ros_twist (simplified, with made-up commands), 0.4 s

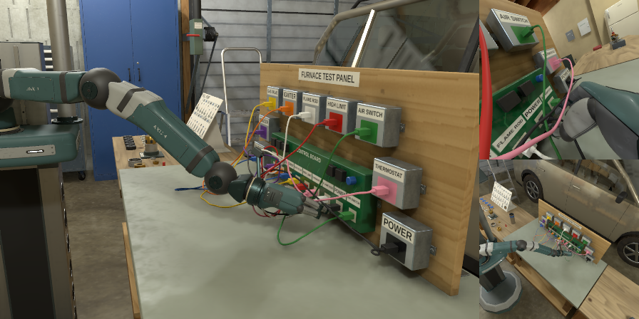R 527 730 64, -6 93 -37, 100 8 3, 12, tips 15 27 124, 15 66 125, 7 43 74. Base. Camera 1308 281 395, -92 30 -24, 31 95 0

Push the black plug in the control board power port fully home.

twist: {linear: {x: -0.001, y: 0.007, z: -0.003}, angular: {x: 0.00, y: 0.00, z: 0.01}}
gripper: {position: 0.013}
thumb: {thumb_x: 0.000, thumb_y: 0.000, thumb_z: 0.000}
index: {index_x: 0.000, index_y: 0.000, index_z: 0.000}
middle: {middle_x: 0.000, middle_y: 0.000, middle_z: 0.000}
cmd_vel: {linear: {x: 0.000, y: 0.000}, angular: {z: 0.000}}
